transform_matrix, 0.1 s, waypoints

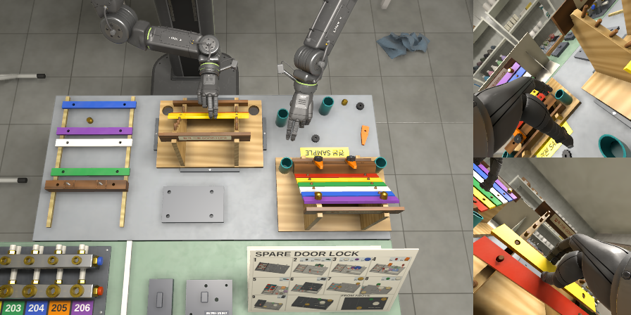R 465 133 123, 70 -1 -71, 71 -1 70, 20, tips 13 22 104, 19 55 105, 6 55 105, -9 36 47, -18 35 43. L 513 371 152, 10 0 -100, -98 20 -10, 81, tips 13 11 103, 20 -89 104, 6 -90 105, -8 -33 56, -18 -33 50. Base. Camera 1010 196 1246, -34 1 -94, 1 100 0
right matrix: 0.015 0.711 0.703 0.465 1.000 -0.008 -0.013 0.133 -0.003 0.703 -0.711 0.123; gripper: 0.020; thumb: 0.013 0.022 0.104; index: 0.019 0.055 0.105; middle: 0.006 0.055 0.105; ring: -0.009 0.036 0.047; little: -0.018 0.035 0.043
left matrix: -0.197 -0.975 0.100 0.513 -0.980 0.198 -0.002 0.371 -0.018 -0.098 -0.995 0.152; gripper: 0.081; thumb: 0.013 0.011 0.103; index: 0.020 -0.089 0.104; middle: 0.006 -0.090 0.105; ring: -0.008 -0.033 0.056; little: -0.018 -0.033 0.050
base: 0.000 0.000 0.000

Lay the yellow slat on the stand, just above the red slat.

right matrix: 0.014 0.711 0.703 0.465 1.000 -0.008 -0.013 0.133 -0.003 0.703 -0.711 0.123; gripper: 0.023; thumb: 0.013 0.021 0.104; index: 0.019 0.057 0.106; middle: 0.006 0.057 0.105; ring: -0.009 0.035 0.047; little: -0.018 0.034 0.044
left matrix: -0.197 -0.975 0.100 0.512 -0.980 0.198 -0.002 0.370 -0.018 -0.098 -0.995 0.152; thumb: 0.013 0.010 0.103
